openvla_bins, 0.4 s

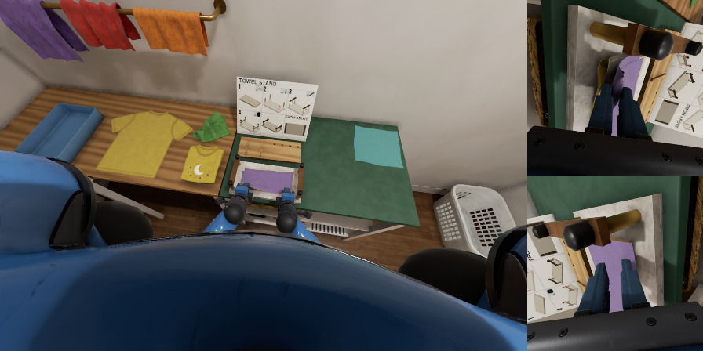R 105 79 804, 11 -36 93, -11 92 37, 19. L -80 53 817, 11 -35 93, 10 -93 -36, 13. Base. Head 8 64. Camera 824, 0 -44 -90

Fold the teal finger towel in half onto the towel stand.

126 131 104 99 124 130 79 127 130 103 99 124 130 79 128 128 128 128 128
